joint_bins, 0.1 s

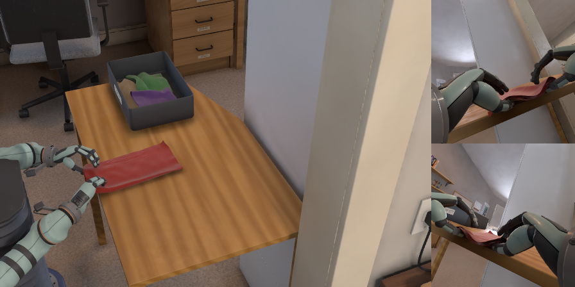R joints -8 32 -27 128 -20 -4 66, 389 -91 822, 53 68 -51, 67 4 74, 17, tips 13 24 105, 17 55 106, 3 52 106. L joints -15 -1 -32 123 22 -11 -4, 389 -8 821, 61 -60 -52, -67 -4 -74, 21, tips 13 -24 104, 17 -55 106, 4 -58 105. Torso joints 185. Base. Camera 282 -1249 1877, 29 72 -63, 93 -37 0

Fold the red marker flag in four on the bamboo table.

127 128 128 128 127 130 127 22 128 129 128 128 127 128 128 125 128 128 129 128 128 128 129 128 34 128 131 128 128 128 128 128 125 128 128 128 128 128
